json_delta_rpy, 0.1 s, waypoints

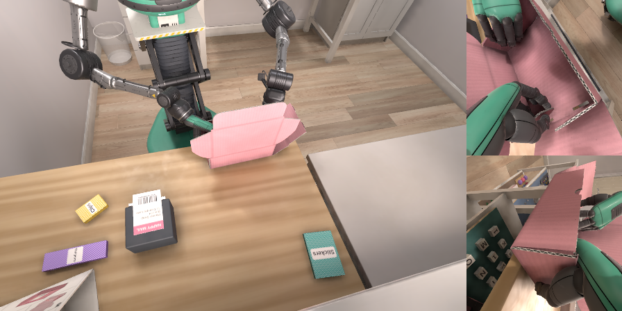R 550 -19 768, 69 -15 -71, 21 98 0, 6, tips 13 34 124, 20 53 124, 4 56 124, -13 56 122, -28 55 109. L 574 195 789, 23 39 -89, -9 92 38, 20, tips 16 -52 119, 25 -75 127, 3 -100 123, -12 -72 122, -27 -73 109. Base. Camera 980 -136 1447, -48 24 -84, 37 93 5

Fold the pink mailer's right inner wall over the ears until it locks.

{"right": {"position": {"x": 0.1, "y": -1.3, "z": -12.6}, "rotation": {"roll": -0.8, "pitch": -0.4, "yaw": -0.1}, "grip": 0.00, "thumb": {"thumb_x": 3.2, "thumb_y": 12.4, "thumb_z": -4.0}, "index": {"index_x": 0.7, "index_y": -3.7, "index_z": -1.7}, "middle": {"middle_x": 0.4, "middle_y": -0.7, "middle_z": -0.5}, "ring": {"ring_x": 0.1, "ring_y": -2.0, "ring_z": 0.0}, "little": {"little_x": 0.6, "little_y": -1.1, "little_z": -0.4}}, "left": {"position": {"x": -2.0, "y": 3.8, "z": 13.0}, "rotation": {"roll": -4.3, "pitch": -4.5, "yaw": -0.9}, "grip": 0.27, "thumb": {"thumb_x": -0.5, "thumb_y": 6.0, "thumb_z": 1.0}, "index": {"index_x": 0.0, "index_y": -4.5, "index_z": -0.5}, "middle": {"middle_x": 0.0, "middle_y": -4.0, "middle_z": 0.0}, "ring": {"ring_x": 0.0, "ring_y": -4.5, "ring_z": 0.0}, "little": {"little_x": 0.0, "little_y": -5.0, "little_z": 0.0}}, "base": {"forward": 0.5, "left": -0.2, "turn_left": 0.0}}
